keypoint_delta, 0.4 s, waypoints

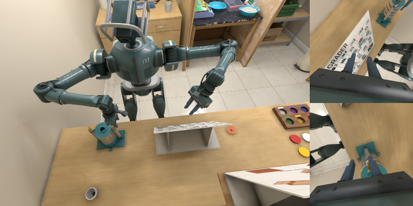R -272 774 394, -1 100 0, 0 0 -100, 39. L 143 662 400, -44 87 -21, -46 -1 89, 34. Base. Camera 983, -5 83 56, 100 6 0

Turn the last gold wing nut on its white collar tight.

R465500484486501503514501497 L500500500 B500500500
